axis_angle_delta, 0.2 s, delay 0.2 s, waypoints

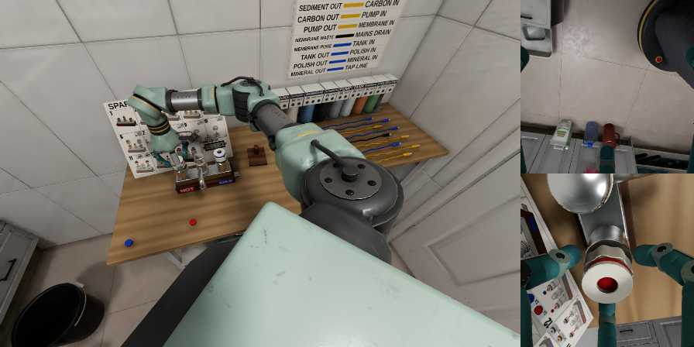R 572 -306 131, -1 -1 -100, -9 100 -1, 55, tips 0 -35 147, 31 18 146, -31 17 147. L 344 385 337, 0 0 -100, 0 -100 0, 142, tips 0 82 147, 71 -41 147, -71 -41 147. Base. Head -57 50. Camera 67 -64 652, 34 -54 -77, -84 -54 0

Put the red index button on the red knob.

right position: -0.6 0.4 3.2; rotation: 0.89 -0.44 0.11 0.9; gripper: 5.5; thumb: 0.0 0.1 0.0; index: -0.1 0.0 0.0; middle: 0.0 0.0 0.0
left position: 0.0 0.1 0.0; rotation: 0.18 -0.97 0.15 0.1
base: 0.0 0.0 0.0
head: 0.2 0.0
